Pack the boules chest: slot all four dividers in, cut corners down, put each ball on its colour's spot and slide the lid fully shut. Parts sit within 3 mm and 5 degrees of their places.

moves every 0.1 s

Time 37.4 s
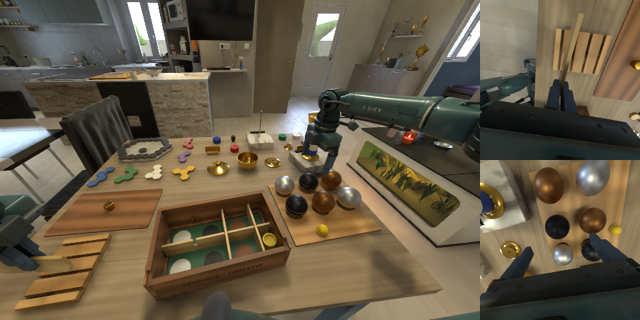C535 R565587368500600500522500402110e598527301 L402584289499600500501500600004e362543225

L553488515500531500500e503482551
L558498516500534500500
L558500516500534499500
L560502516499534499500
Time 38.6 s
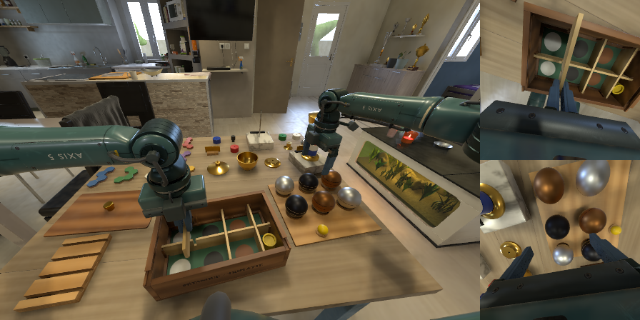C535 R565587368500600500522500402110e598527301 L467585306499600500597501524004e395530289

hold
L500500500
hold
hold
L500513499
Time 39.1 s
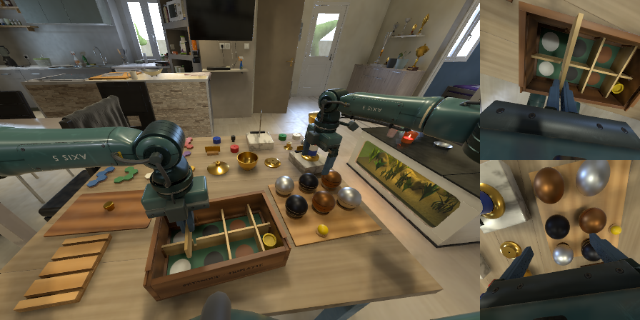C535 R565587368500600500522500402110e598527301 L469586306500600500598500522004e395530290

L501527498
L501536498
L501538499
L500534499501500500500
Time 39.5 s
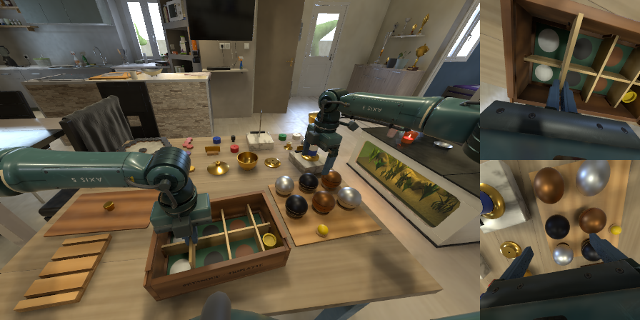C535 R565587368500600500522500402110e598527301 L469600306500600500598500522004e396538292

L500529500e502510502
L500523500e503509502
L500518500e501510501
L500510500e499505500
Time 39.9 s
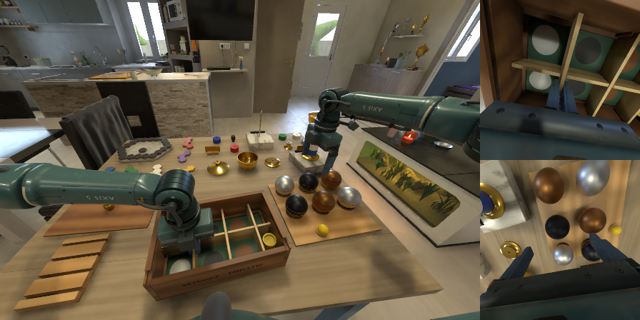C535 R565587368500600500522500402110e598527301 L469610306500600501598500522004e397542292

hold
hold
hold
hold
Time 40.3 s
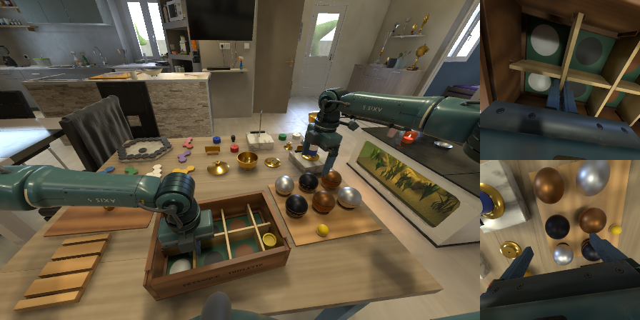C535 R565587368500600500522500402110e598527301 L469611306500600501598500522004e397542292

L500500500500500500521
hold
hold
hold
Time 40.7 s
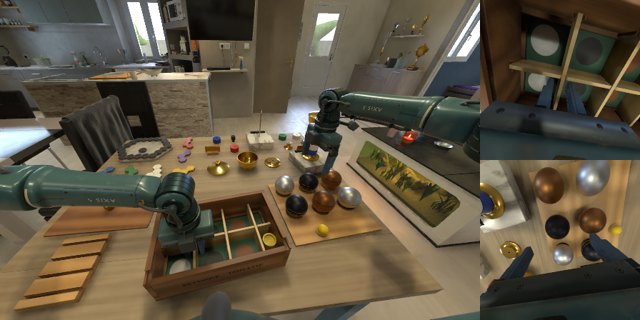C535 R565587368500600500522500402110e598527301 L469611306500600501598500522025e397542292

hold
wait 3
R502501492500508500475 L500488500
R504502483500517500500 L500474500
R507502473500527500500 L498459501500499500500
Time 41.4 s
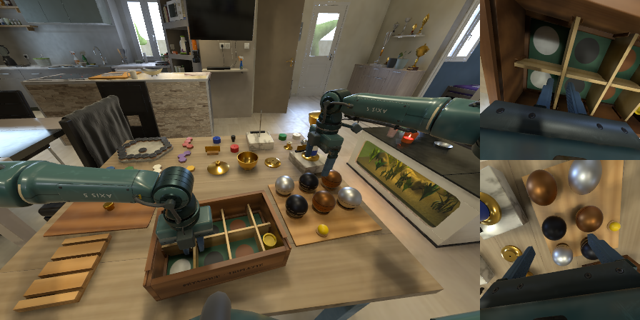C535 R566588365500600500510500401099e601527298 L469606305500600501598500522025e396540292

R509503466500534500500 L492451504500496500500
R509507463500536500500 L477459512500489500500
R508511465500535500500e523501477 L461472520500481500500
R506517473499527500500 L450486525499476500500
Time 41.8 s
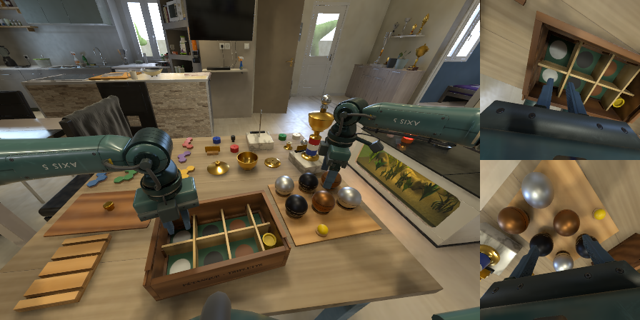C535 R569591350500600501461501408085e611527288 L459589310500600501593500537025e389532285

R504519483499517500500 L446495526499474500500
R502514493499508500500 L445500526500474501500
R501505498 L445500526500474501500
L445499526500474501500e486501481
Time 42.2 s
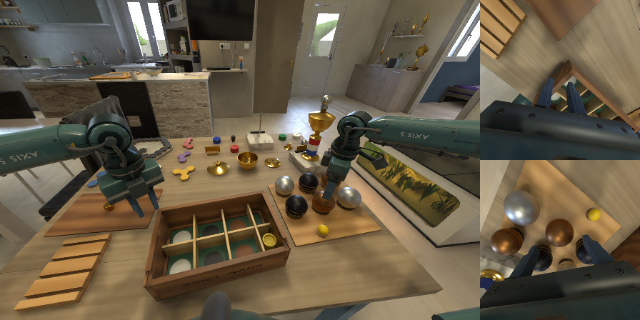C535 R570596346500600500446500416085e614529285 L436588322500600500572500570025e378534274

L446499526500474501500e490499485
L446498527501475501500e493500489
L445499526501474500500e495501492
L446499526501474500500
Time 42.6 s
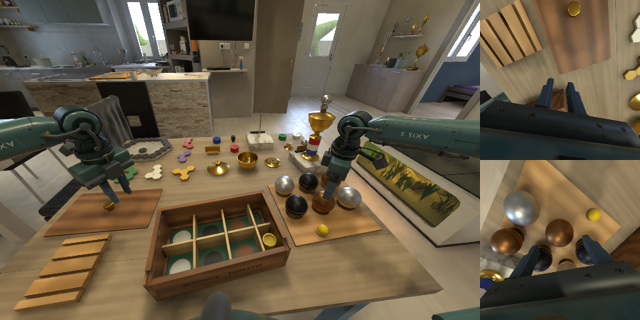C535 R571596346500600500447500415085e614529285 L413587333500600500540500592025e375534269

L446498526500474501500
L448498526500476501500
L451499524500477501500
L460500519501481501500
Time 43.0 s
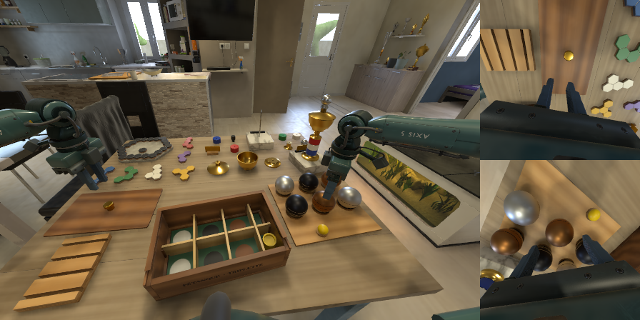C535 R571596346500600500447500415085e614529285 L390586344500600499504501600025e376535271

L473500514501487501500
L486499508500493501500
hold
hold
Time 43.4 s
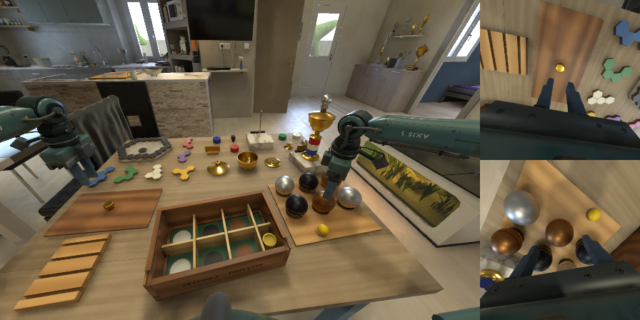C535 R571596346500600500447500415085e614529285 L383586348500600499491501600025e378535273

hold
hold
R500509500
R501519500
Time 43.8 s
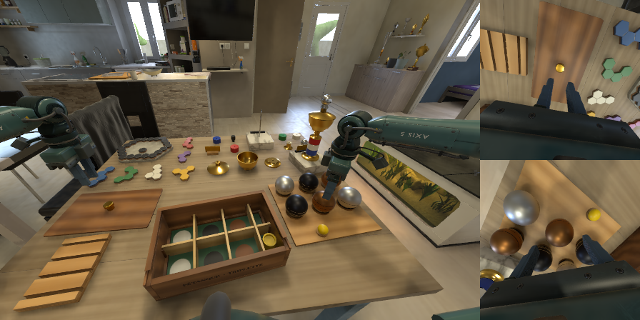C535 R571597346500600500447500415085e614529286 L383586348500600499491500600025e378535273

R501526500
R501527500
R500523499
R500517500e498502503
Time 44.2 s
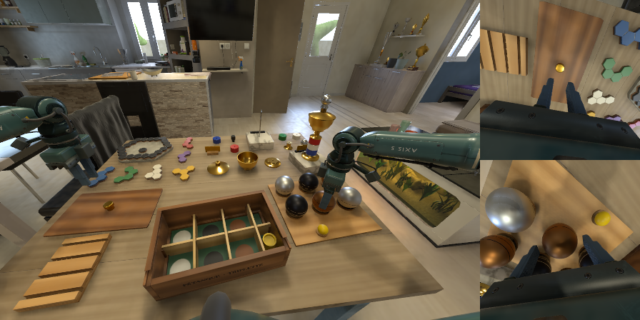C535 R571608345500600499447499415085e614533287 L383586348500600500491500600025e377535273

R500509500501500500500
hold
hold
hold
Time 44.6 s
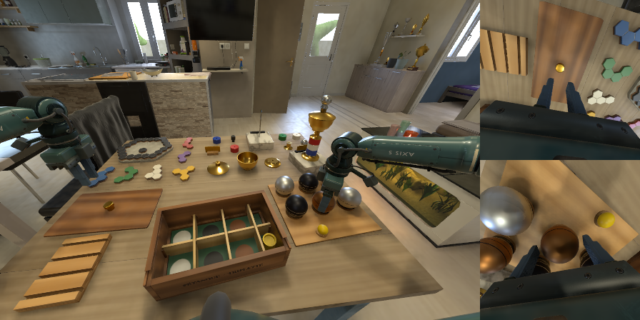C535 R571610346500600500447500415085e613533287 L383586348500600500491500600025e377535273

R500499500500500500477
hold
R500500500
hold
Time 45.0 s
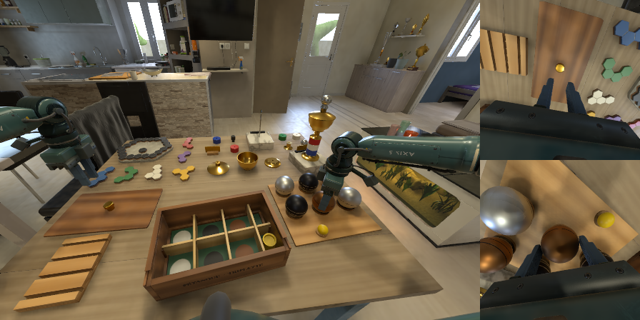C535 R571610346500600500447500415072e613533287 L383586348500600500491500600025e377535273

hold
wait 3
R500488500
R500474500
R499455502
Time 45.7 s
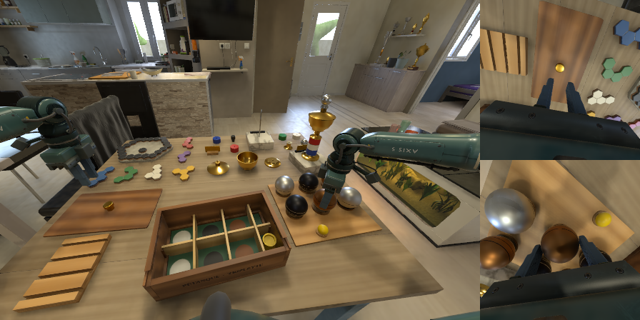C535 R571608345500600500447500415072e614532286 L383586347500600499491501600025e377535273

R497443500500501500500
R486441497500504500500
R473450494500508500500e490478504
R457469490500513499500e483479512
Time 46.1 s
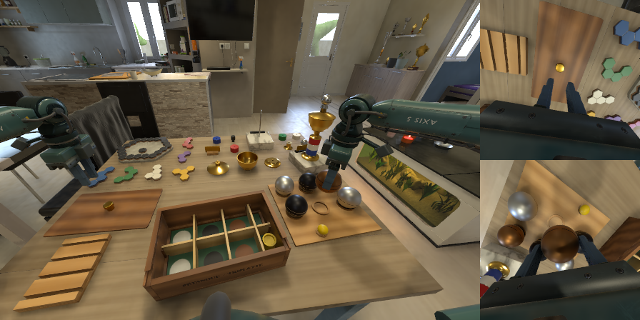C535 R565584344500600500442500419072e612524286 L383586348500600499491500600025e377535273

R447487487500516499500e478483517
R441496485500517500500e474486520
R441497485501518501500e470486521
R441498484501519500500e466487522
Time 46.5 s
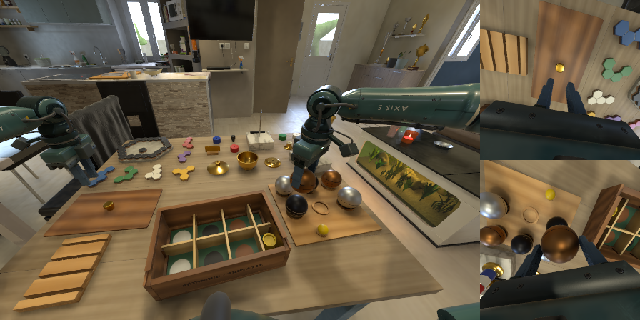C535 R541581338500600500423500436072e602518294 L383586348500600499491501600025e377535273

R441498484500518500500e462486521
R441498485500518500500e458487520
R442497485500518500500e455487517
R443499485500518501500e453489515
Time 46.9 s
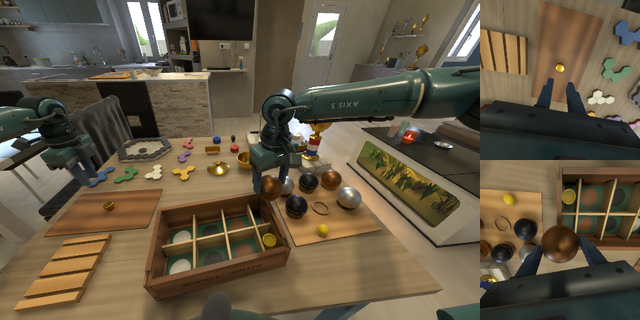C535 R516581332501600500409500459072e584512303 L383586348500600499491501600025e377535273

R446500487501517501500e455492512
R459505490501513500500e463497509
R475508494500508500500e476501506
R489506497500504501500e489501503 L500500500
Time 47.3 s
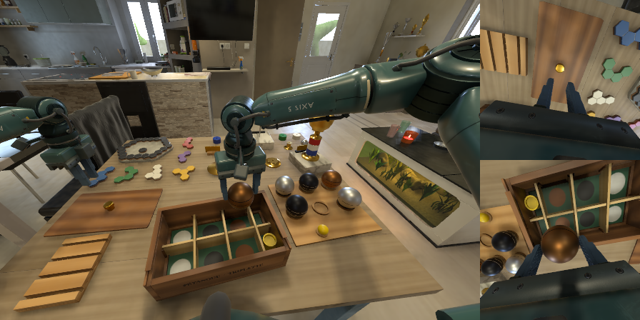C535 R498584328500600500403500477072e568511308 L383586348500600499491501600025e378535273

R497501499e497500501
Re501499499
R500497500500500500500
hold
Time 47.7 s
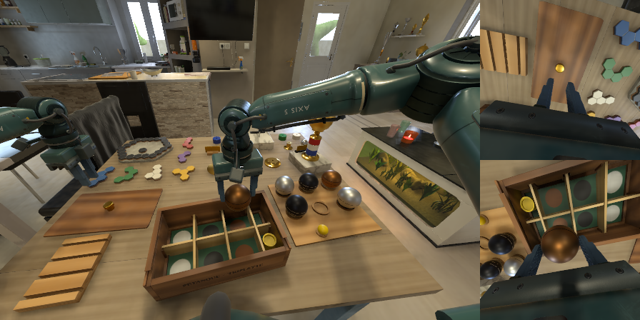C535 R497584327500600500402500478072e567511308 L383587348500600499491501600025e377535273

hold
hold
R500508501
R500518501
R501528500
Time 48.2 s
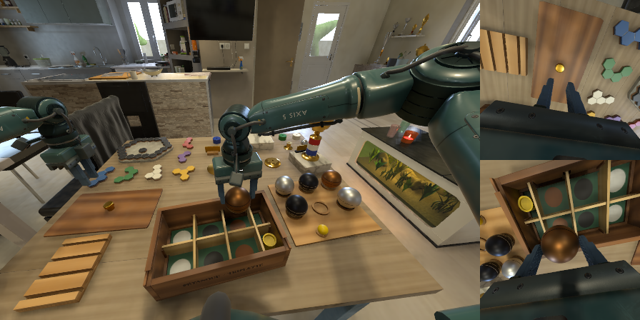C535 R497589328500600500402500478072e567513309 L383586348500600499491500600025e378535273

R500532500
R500533499
R500528500
R501521500
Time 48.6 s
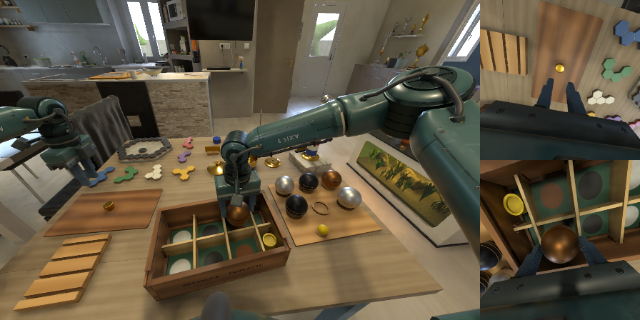C535 R497603328500600500402500478072e565520312 L383586348500600499491501600025e378535273

R501513500
R500506499
hold
hold
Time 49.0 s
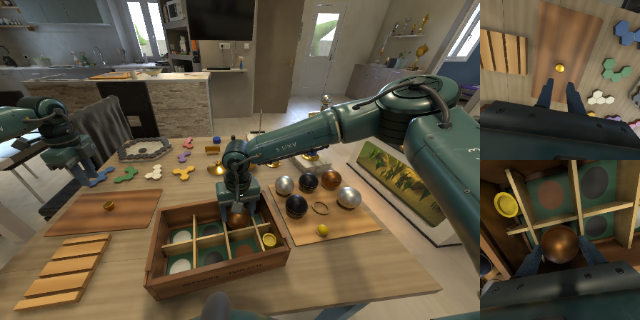C535 R497607328500600500402500478072e564522312 L383586348500600499491500600025e377535273

hold
hold
R500500500500500500510
R500500500500500500505
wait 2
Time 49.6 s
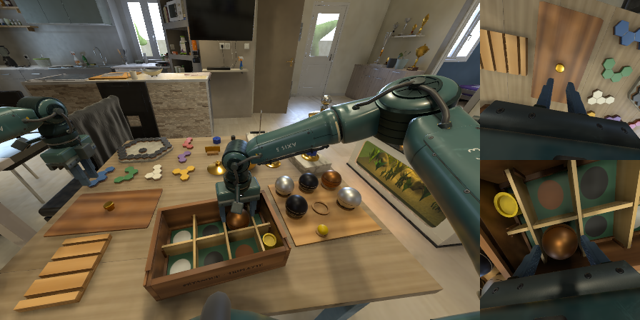C535 R497607328499600500402500478077e564522313 L383586348500600500491500600025e377535273

hold
hold
hold
hold
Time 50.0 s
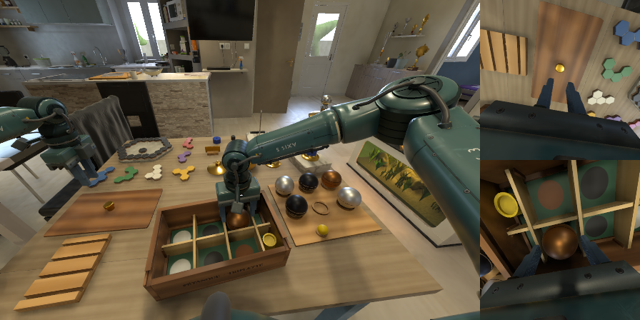C535 R497607328500600500402500478077e564522313 L383586348500600499491500600025e377535273

hold
R500487500
R502473501500499500500
R511461506500494500500
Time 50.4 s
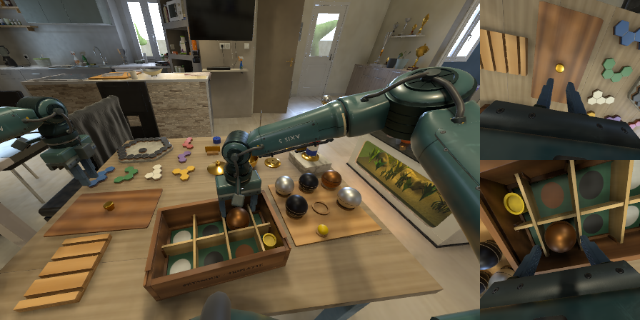C535 R498600328500600500403500476077e566519312 L383586348500600500491500600025e378535273

R524459512500489500500e526482488
R539471520500482500500e536491488
R551488525500475500500e542504489
R556498528499473500500e542512489
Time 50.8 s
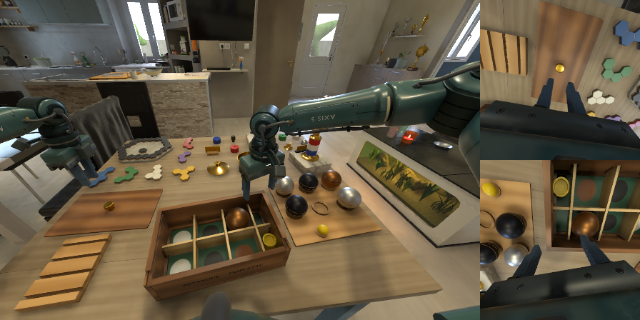C535 R513590336499600501411500454077e580516307 L383587348500600500491500600025e378535273

R557501529499472500500e538511487
R557501529500472500500e533512487
R557500529501472499500
R556500528500472499500
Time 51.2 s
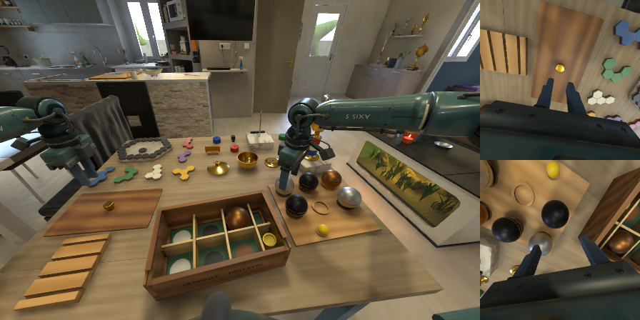C535 R540589349499600500441500419077e595521301 L383586348500600500491500600025e377535273

R556500529500472500500
R556500529500472500500
R556500528500472499500
R556500529501472499500e507507497
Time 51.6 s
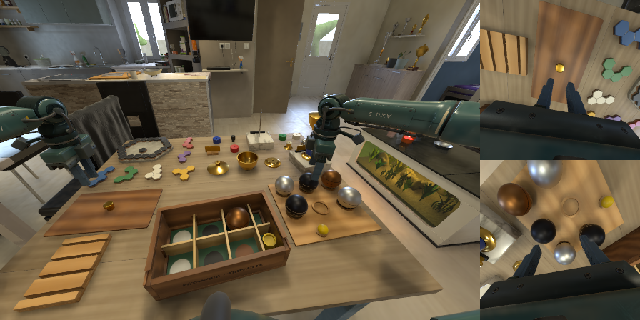C535 R565589361500600500478499402077e602527297 L383586348500600500491500600025e377535273

R556501529501472500500e503506500
R555503528500473500500
R551507526500474500500
R536514519500481499500
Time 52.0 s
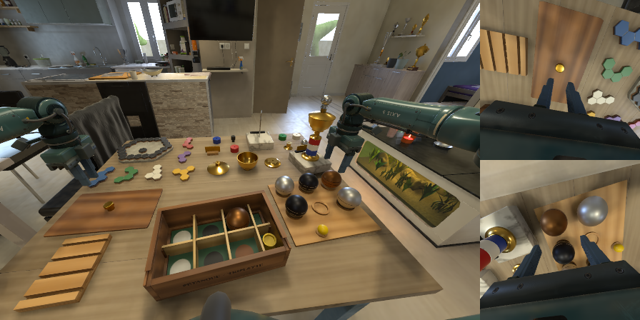C535 R588592372499600499516499401077e602531298 L383587348500600500491500600025e377535273

R520519511501489499500
R507513505
hold
R499500501
